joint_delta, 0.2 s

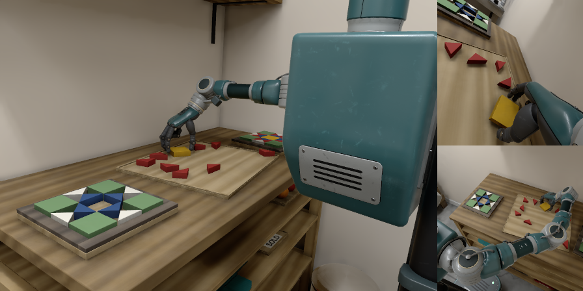R joints 79 36 -79 44 115 -70 -68, 693 -224 30, 1 2 -100, 38 93 2, 69, tips 15 5 125, 24 89 126, 6 89 126, -10 40 66, -22 39 59. Torso joints 636. Base. Camera -108 495 330, 64 -73 -26, -74 -67 5

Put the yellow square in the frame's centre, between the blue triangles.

R501502500505499501504499t500500500i500500500m500500500r500500499l500501500 B500500500
